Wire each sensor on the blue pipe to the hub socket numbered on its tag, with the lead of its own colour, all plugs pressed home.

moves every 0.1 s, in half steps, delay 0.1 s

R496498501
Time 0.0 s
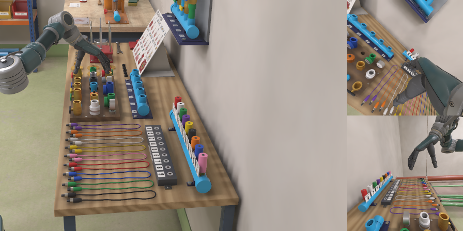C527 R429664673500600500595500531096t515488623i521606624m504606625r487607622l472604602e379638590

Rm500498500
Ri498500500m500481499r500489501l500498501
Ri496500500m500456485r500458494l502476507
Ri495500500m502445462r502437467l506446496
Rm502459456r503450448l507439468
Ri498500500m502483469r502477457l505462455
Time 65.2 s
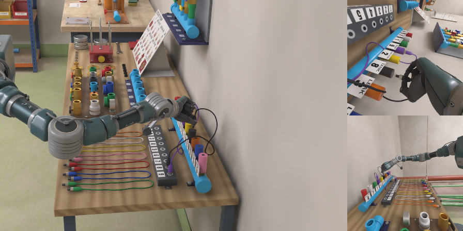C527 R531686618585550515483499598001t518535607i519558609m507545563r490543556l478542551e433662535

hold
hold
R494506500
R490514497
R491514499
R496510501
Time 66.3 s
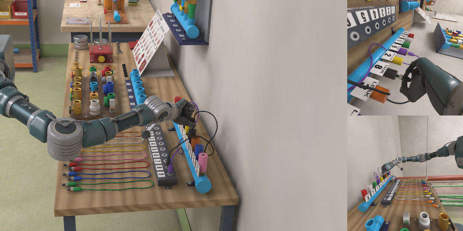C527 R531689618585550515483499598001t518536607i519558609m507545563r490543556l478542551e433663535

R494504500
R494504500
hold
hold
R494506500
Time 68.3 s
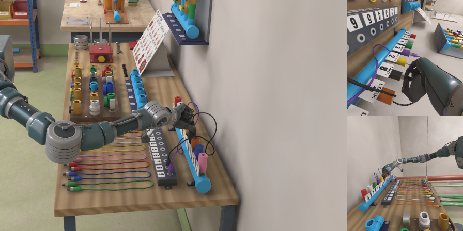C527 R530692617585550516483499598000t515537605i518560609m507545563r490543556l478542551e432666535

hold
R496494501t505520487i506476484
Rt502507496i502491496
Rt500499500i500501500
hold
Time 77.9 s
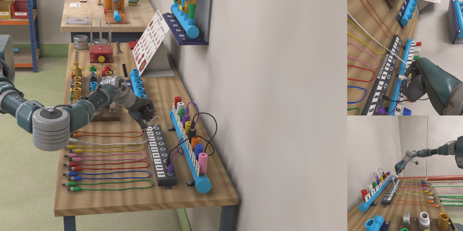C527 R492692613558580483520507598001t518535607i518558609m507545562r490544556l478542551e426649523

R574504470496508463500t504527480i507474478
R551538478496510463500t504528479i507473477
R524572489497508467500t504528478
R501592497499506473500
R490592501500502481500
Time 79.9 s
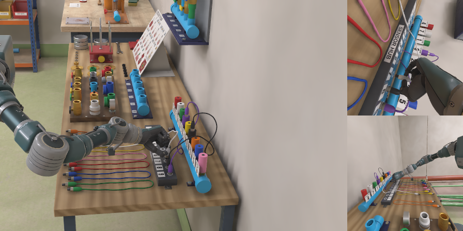C527 R508713606583550475530498595002t518535607i520558609m507545562r490544555l477542551e422670525

R495510504
R501506502
R503502503
R505502502t503518489i503482488l501500500
R505502502t503520487i503480485
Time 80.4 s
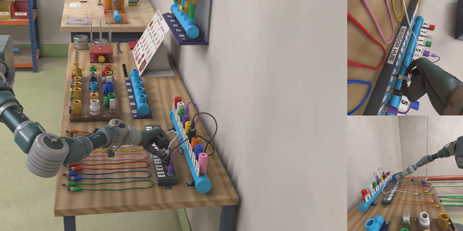C527 R509715606583550475530498595001t518535607i520558609m507545562r490544555l477542551e422671525

R501502502t503522486i504479485
R495502504t504524483i506477482
R494502502t504526481i506475480
Rt505529478i507473477
R497502503
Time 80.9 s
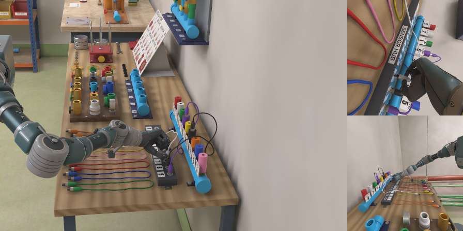C527 R509716606583550475530498595001t518535607i518558609m507545562r490544555l478542551e422671526

hold
R495502504
R492504503
R489506504
R491508503
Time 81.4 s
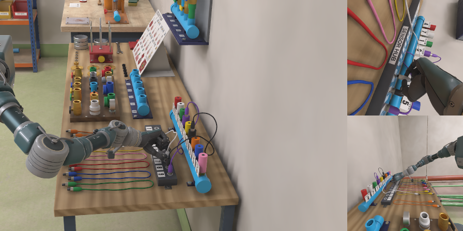C527 R508716606583550475530499595001t518536607i518558609m507545562r490544555l478542551e422672526

R492512501
R494520500
R493526498
R491532499
R490534497
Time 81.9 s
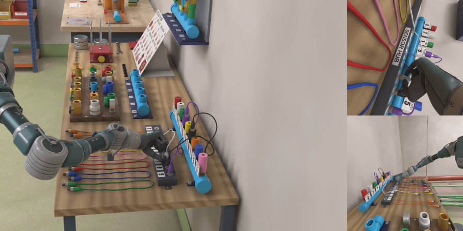C527 R508718606584549475530498595001t517536606i518559609m507545562r490544555l478542551e421673526

R488534496t505527479
R488530496
R492528494
R494524496
R497510499
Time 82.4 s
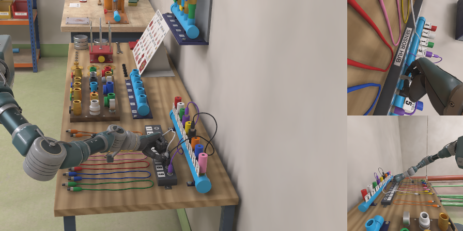C527 R508719606584549476530497595000t513538605i518561609m507545562r490544555l478542551e420674525

R499496504
R499494504
hold
hold
Rt506523484i506473480
R497496503t505519487i505476484m500501498r499501499l500501499
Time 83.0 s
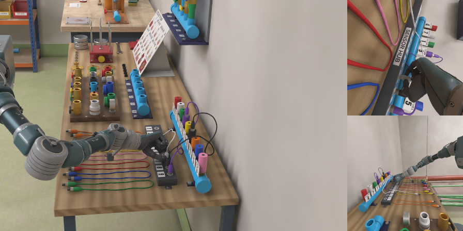C527 R508719606583550475530498595000t515537605i518560609m507545562r490544555l478542551e421673525

Rt504515490i504480487r499501498
R497496503t504514492i504482489r500500499
Rt504517489i504480487m500499501
Rt505521486i505478484r500500501l501499501
Rt505523484i506476482
Rt504519487i504480486l500500501
Rt501507496i501492496r500500499l500501500
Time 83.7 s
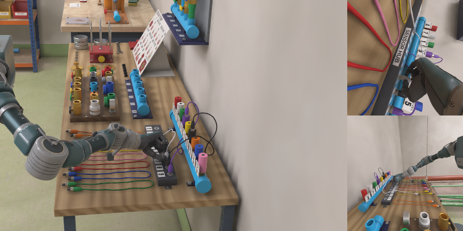C527 R508718606583550475530498595001t515536606i518559609m507545562r490544555l478542550e421673526

R496496501t500499500i499500500l500501499
Rt500498500i500501500m500500499
R498496501t500498500i500502500
Rt500498500i500502499
Rt500494501i499506499m500500503r500499502l500499501
Rt501493500i499507498m500499506r500498506l501497503
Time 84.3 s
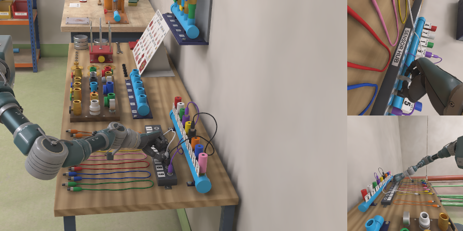C527 R508718606583550475530498595005t515533606i518561610m507545561r490544554l478543550e421673526

Rt502496500i500504499m500500507r500498504l501498504
R498500501m500500506r500498506l501498506
R498502501t501501500m500500506r500500504l501499504
Rm500499505r500500504l500500502
Rm500499504r500500502l500500502
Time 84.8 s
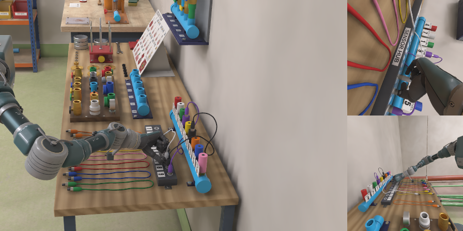C527 R508718606583550475530498595013t517527606i518567608m507544570r490541562l478539556e421673526

Rr500500502
Rr500500502
R485492505l501500502
R466482512r500499501
R443470520501500508500r500499501
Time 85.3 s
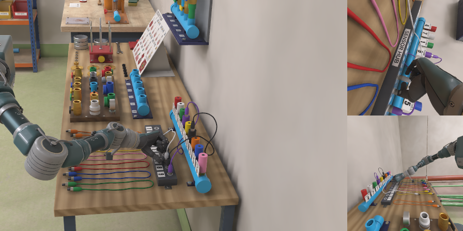C527 R507718606583550475530498595012t517528606i518567608m507543574r490541565l478539558e421673525

R428460523502498518500e501464485
R428460525506496528500
R442470527506496534500
R456478526507496538500
R466480525507496538500
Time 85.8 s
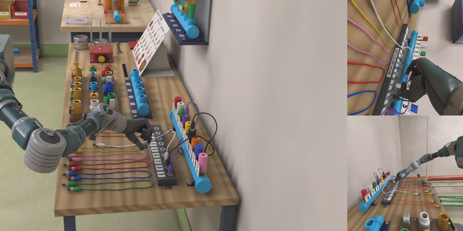C527 R489710613571567479527501596012t517528606i518567608m507543574r490540566l479539559e421665522

R469482521507496538500
R472486523507494538500
R474488522507494538500
R474488522507496538500
R474488522507496538500
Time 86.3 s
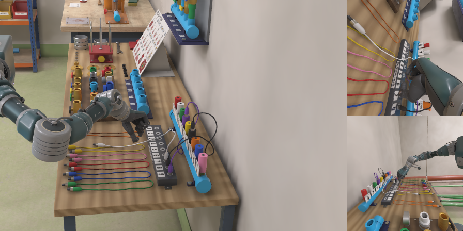C527 R481707618544588486522504598012t517528606i518567608m507543574r490540566l479539559e426658525

R474490522507496538500
R473492525509494537500
R471496525507494538500e514496516
R468502524507496538500e515498518
R466508525507496538500
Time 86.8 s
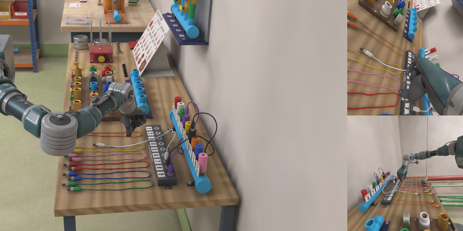C527 R473705624512599493515505599012t517528606i518567608m507543574r490540566l479539559e430655529

R462514526507496538500
R457522528506496536500
R451534530506496536500
R447540531506494536500
R447542531506494536500
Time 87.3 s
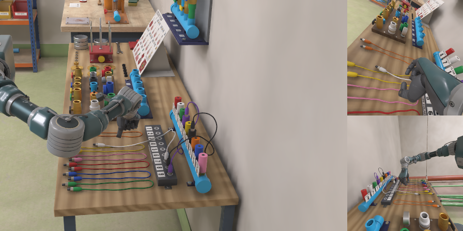C527 R461712631478598499510504599012t517528606i518567608m507543574r490540566l479539559e433660535

R447542531506496536500
R452538527506496534500
R461530522505498526500
R474518516502498516500
R487508507
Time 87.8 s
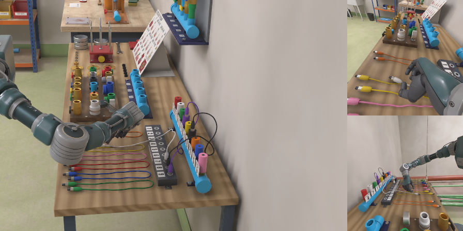C527 R448721638451587502506501600012t517528606i518567608m507543574r490540566l479539559e434670541

R494502502501500502500
R498500501
hold
R492504501499504498500
R477512500501510497500
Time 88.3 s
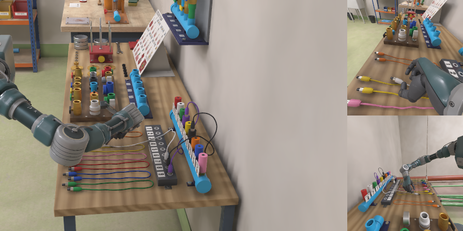C527 R447721638450586502506501600012t517528606i518567608m507543574r490540566l479539559e434671542

R470522500502510499500e486502477
R475528500502506499500e489508487
R486524507
R495514515
R499502522
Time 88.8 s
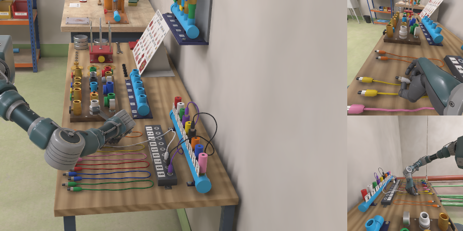C527 R442727639451587506511500599012t517528606i518567608m507543574r490540566l479539559e431673539

R499500522
R500500517
hold
R498504501
R497512492
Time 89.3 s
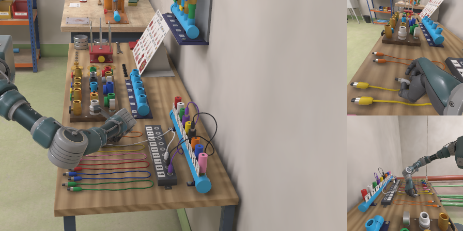C527 R442727643451587506511500599012t517528606i518567608m507543574r490540566l479539559e433674542

R497512491
hold
R498502501
hold
hold
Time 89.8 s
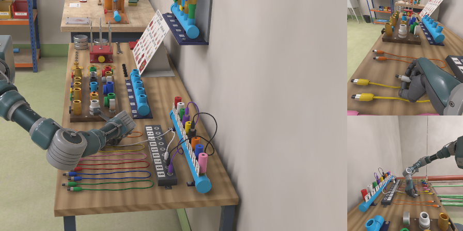C527 R442729641451587506511500599011t518528606i518567608m507543574r490540566l479539559e432675541

Rt500501501i500498500
Rt500504501i500495500
Rt500504500i500495500
Rt500504500i501495500
Ri501495500
Ri501495500
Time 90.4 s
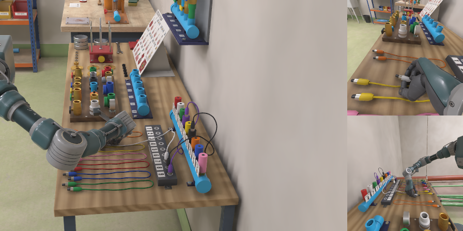C527 R442729641451587506511500599005t518532607i518561608m507543574r490540566l479539559e432675541

Rt500499499i500498499
Rt501510494i502489493m500500498r500500498l500500499
Rt502520488i504481487m500500497r500500497l500500497
Rt503524486i505479485m500500497
Rm500500497r500500497l501500497
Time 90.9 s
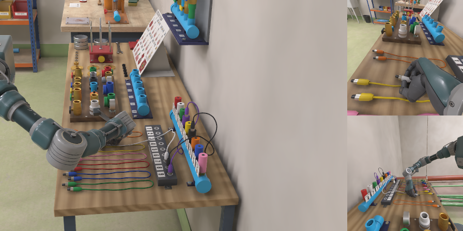C527 R442730641451587506511500599002t518533606i519557607m507543572r490540564l479539558e432675541

Ri505478485m500500497r500500497
Rt502523485i505478484m500500497l501501498
Ri505477484m500500497r500500497l500500498
hold
Rt503524484i505477483m500500497r500501497l500500498
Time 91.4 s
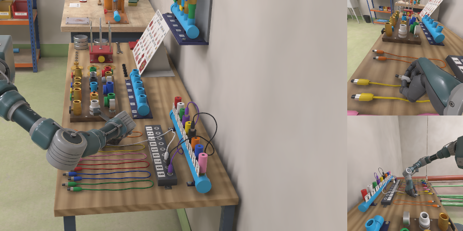C527 R442729641451587506511500599001t518534606i518557608m507544568r490540560l479540554e432675541

hold
hold
Rm500501498r499501498l500501499
R496492501
R498478501
R499466503m500501499r500502499l500501499
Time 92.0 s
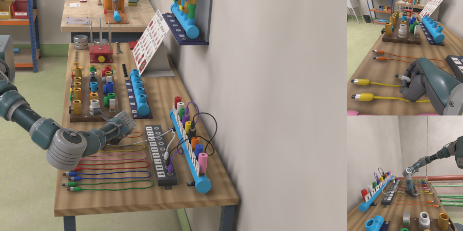C527 R442729641451587506511500599001t518535607i519557609m507544563r490541556l478541552e432675541

R499460503
R498468501
R498484501
hold
hold
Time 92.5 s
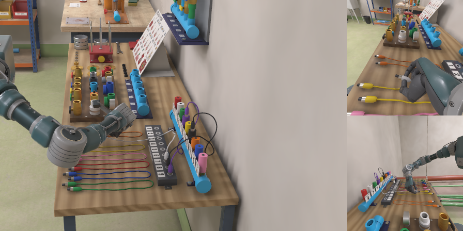C527 R442722641451587506511500599002t518535607i519557609m507545563r490543556l478542551e432672540

hold
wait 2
R501474502499500498500t503526481i506474480
R506446504500498494500t504528479i507473478e509468497
R519426512502498480500i507473477
R532418518500496470500
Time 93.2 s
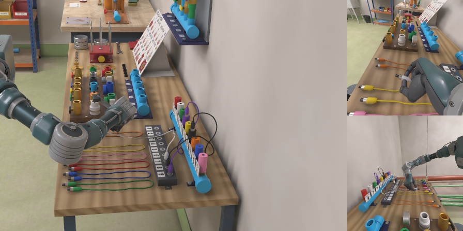C527 R444714642454589506510499599001t518535607i518558609m507545563r490543556l478542551e433669540

R540416522500494464500
R541418521499494462500
R541422520501494461500e517450511
R541422521502496463500
R545426525502496463500
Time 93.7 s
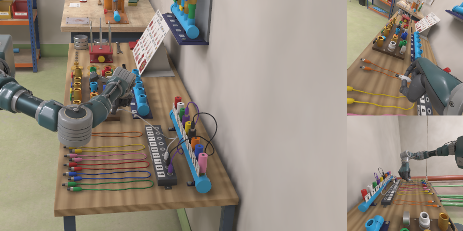C527 R456693647485599505505495600001t518535607i518558609m507545563r490543556l478542551e438656542

R552432526499494462500
R563440529499494462500
R573450534501494461500
R580456535501494461500e515476535
R583458537501496461500e516472539
